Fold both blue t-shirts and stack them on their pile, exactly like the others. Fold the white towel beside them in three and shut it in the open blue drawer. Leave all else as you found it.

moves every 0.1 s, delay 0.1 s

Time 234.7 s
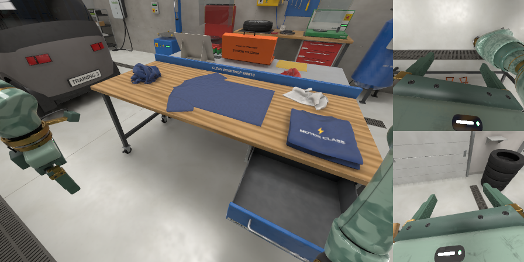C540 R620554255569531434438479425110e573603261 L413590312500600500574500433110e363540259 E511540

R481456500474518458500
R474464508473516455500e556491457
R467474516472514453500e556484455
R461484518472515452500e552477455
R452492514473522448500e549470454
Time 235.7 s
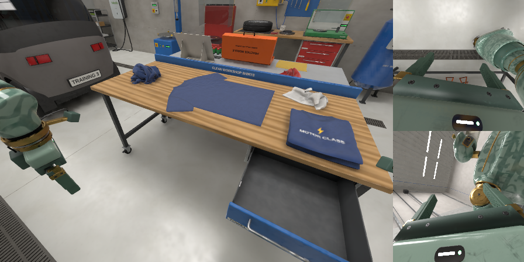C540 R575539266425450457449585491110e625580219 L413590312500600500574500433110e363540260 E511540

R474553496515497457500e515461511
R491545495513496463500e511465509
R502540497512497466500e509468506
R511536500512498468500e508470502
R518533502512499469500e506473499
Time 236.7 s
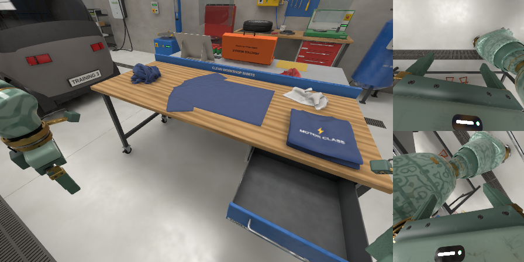C540 R575582267443575467567566533110e636547220 L413590312500600500574500433110e363540260 E511540

R532512504509502480500e501488488
R531509503509502482500e500491487
R530507503508503484500
R527505503507503486500
R525504503507502487500
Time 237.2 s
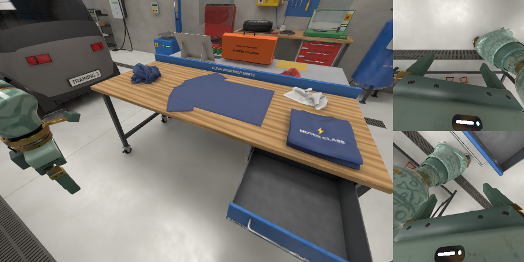C540 R593589270472595483587532537110e636541213 L413590312500600500574500433110e363540260 E511540

R522502503506502488500
R520501502505502490500
R517501502505502492500
R514501501504502493500
R512500501503502494500e499501495
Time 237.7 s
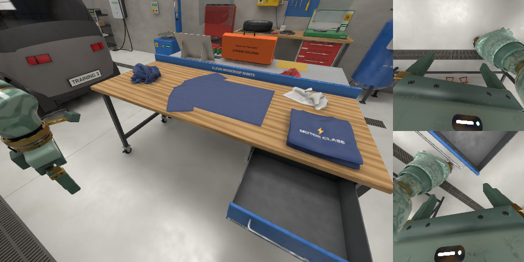C540 R605590271492600495593510535110e635539207 L413590312500600500574500433110e363540260 E511540

R509500501503501495500e500501496
R507500501503500496500e499504496 Le500500500
R504499500
R502499500
hold
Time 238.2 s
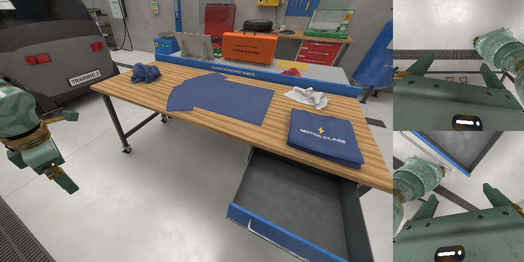C540 R609589272500600500594500534110e635539204 L413589311500600500574500433110e363540259 E511540

hold
R500500499
B501501499
B503503498
B506505497
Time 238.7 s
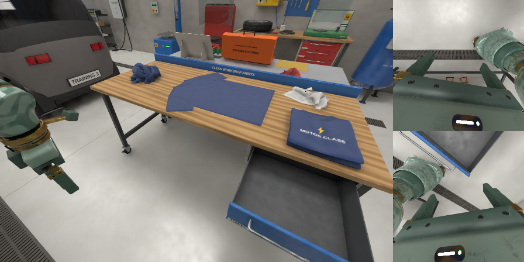C540 R609589271500600500594500534110e635539204 L413589311500600500574500433110e363540259 E511540

R499500501500501499500 B509507496
B512510495
R500500500500500500500 B515512493
B517514491
B519516490
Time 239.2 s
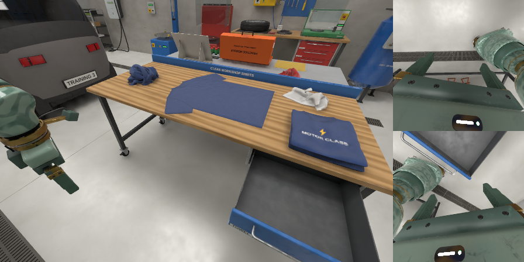C540 R609589272500600500594500533110e636539204 L413589311500600500574500433110e363540258 E511540

B521517490
R499499500 B524519489
B526521487
B528522486
B529523486
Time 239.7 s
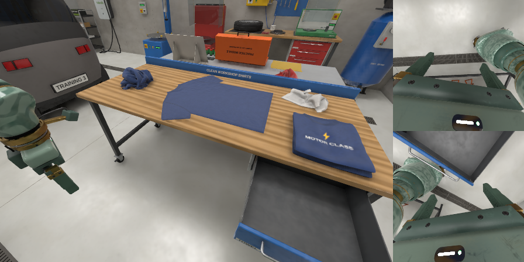C540 R609589271500600500594500533110e636539203 L413589311500600500574500433110e364540257 E511540

B531525485
B532526484
B533526484
B533527484
B534528483
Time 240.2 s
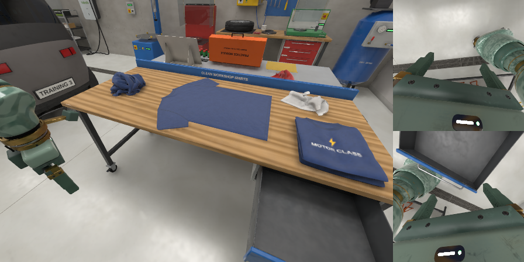C540 R609589271500600500594500533110e636539203 L413589311500600500574500433110e364540256 E511540

B534528483
B534527483
B534527483
B534527483
B533527484
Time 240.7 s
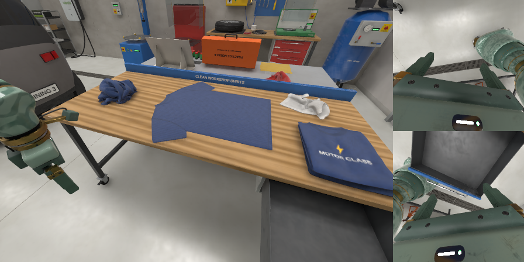C540 R609589271500600500594500533110e636539203 L413589311500600500574500433110e364540256 E511540

B532526485
B531525485
B530524485
B528523486
B526521487
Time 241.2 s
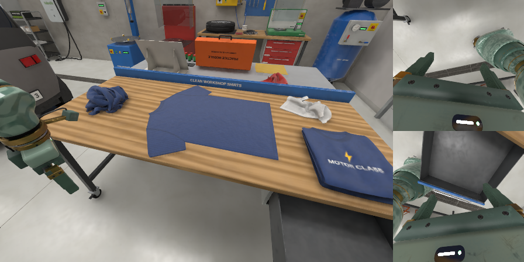C540 R609589271500600500594500533110e636539203 L413589311500600500574500433110e364540257 E511540

B524519488
B522518489
B520516491
B518514492
B515512493
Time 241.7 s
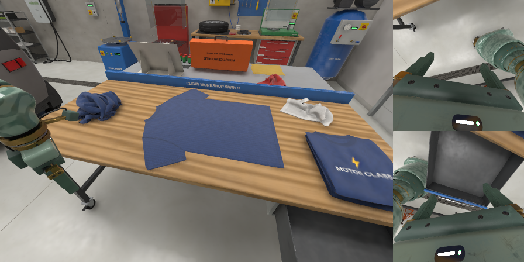C540 R609589271500600500594500533110e636539203 L413589311500600500574500433110e364540258 E511540

B512510494
B509508495
B507506496
hold
B501501499
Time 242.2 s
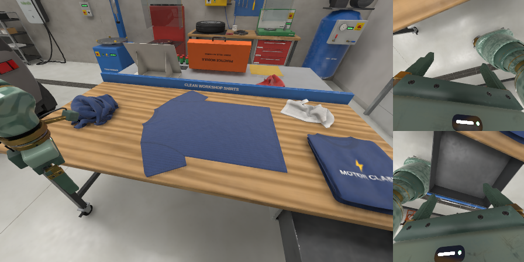C540 R609589271500600500594500533110e635539204 L413589311500600500574500433110e363540259 E511540

hold
hold
hold
hold
hold
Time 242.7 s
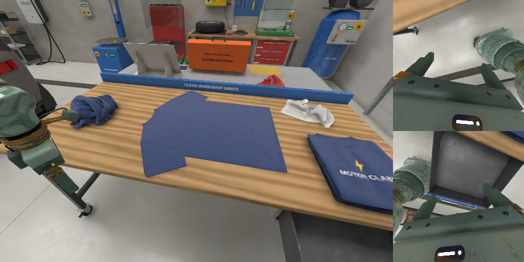C540 R609589271500600500594500533110e635539204 L413589311500600500574500433110e363540259 E511540

hold
E490505
E470515
E454523
E454523
hold
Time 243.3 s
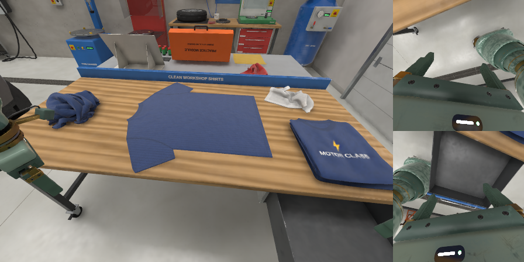C543 R603588285500600500589500545110e637538222 L404588301500600500582500442110e361539243 E504544

hold
hold
hold
hold
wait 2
R496503507500497500496 L504503504500503500496
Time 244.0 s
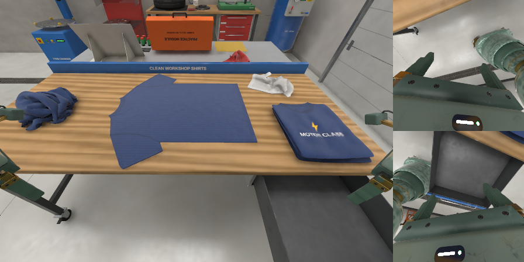C546 R599587294500600500586500551110e638537233 L399587294500600500586500449110e360538233 E500546

R491506516500493500491 L508506509500507500491
R489508522500491500500 L510508513500509500500
R487509525500490500494 L511509514500510500494
R486510527500489500500 L512509515500511500500
R484511529501488500493 L514510517500512500493
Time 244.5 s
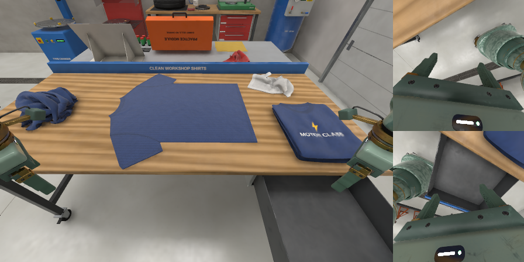C546 R593591304500600500577500563095e636539244 L404591300500600500577500437095e361538240 E500546

R483513532501487501500 L515512519500513500500
R482513535501486501493 L516513519501514500493
R480513536501485500500 L517513520501514500500
R480514537500485500492 L517513521500515500492
R480515538500484500500 L518513522500516500500
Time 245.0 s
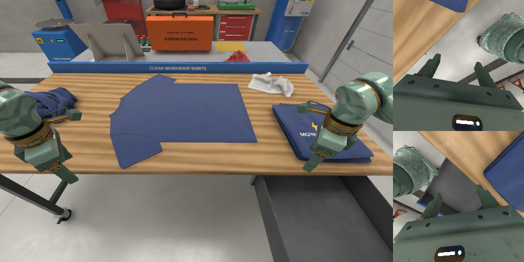C546 R584598322500600500558500581073e630543264 L412598310500600500559500419073e364539254 E500546

R480514539501484500493 L518514522501516500493
R479514538501484501500 L518514521501515500500
R479513538501485501493 L518513521500515500493
R481514537501485500500 L517513521500515500500
R482513536501485500494 L516513520501514500494
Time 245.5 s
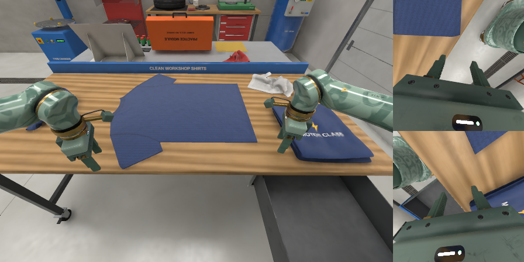C546 R572606343500600499533501595059e616547283 L422606322500600499533499405059e371542269 E500546

R482511533501486501500 L515511518501513500500
R483510531502487501495 L514510517501513500495
R485510529502489500500 L514510516500512500500
R487509526501490500496 L512509514500510500496
R489507523501491500500 L510508512501509500500
